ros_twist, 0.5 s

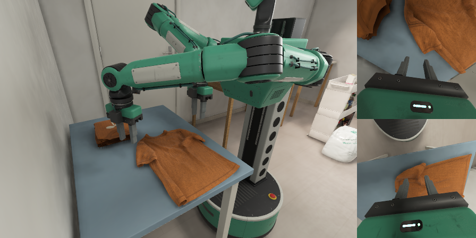R 418 31 124, 4 7 -100, -1 100 6, 44. L 724 40 110, -1 0 -100, -51 86 1, 40. Base. Camera 845 564 433, -47 -76 -44, -85 52 0

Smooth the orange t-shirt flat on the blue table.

right_twist: {linear: {x: -0.011, y: 0.029, z: -0.051}, angular: {x: -0.05, y: 0.03, z: 0.00}}
right_gripper: {position: 0.047}
left_twist: {linear: {x: -0.026, y: 0.020, z: -0.074}, angular: {x: 0.02, y: -0.01, z: 0.68}}
left_gripper: {position: 0.040}
cmd_vel: {linear: {x: 0.000, y: 0.000}, angular: {z: 0.000}}
